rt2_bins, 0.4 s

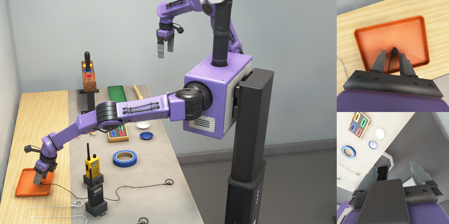R 448 -317 411, 0 0 -100, 0 -100 0, 94. L 670 423 32, 39 7 -92, 17 -99 0, 40. Base. Camera -506 1592 1161, 39 -80 -45, -89 -45 2

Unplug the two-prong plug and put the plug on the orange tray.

0 128 128 128 128 128 128 0 128 128 134 128 128 128 136 128 128 128
